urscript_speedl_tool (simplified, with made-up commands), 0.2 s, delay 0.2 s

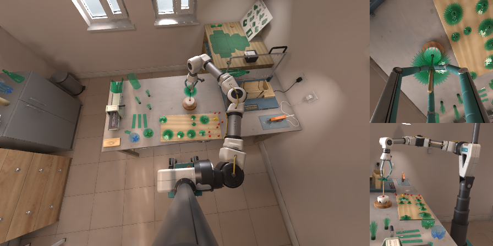R 49 902 673, -4 100 6, -81 0 -59, 17, tips 0 -14 199, 13 8 199, -14 8 199. Base. Camera 1156, 0 93 37, 100 0 0

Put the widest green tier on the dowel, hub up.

speedl(in_tool([0.007, 0.000, -0.001, 0.02, -0.44, 0.00]), a=5)
rq_move(251)
set_thumb([0.000, -0.005, 0.002])
set_index([0.000, 0.000, 0.000])
set_middle([0.000, 0.000, 0.000])
set_base([0.000, 0.000, 0.00])
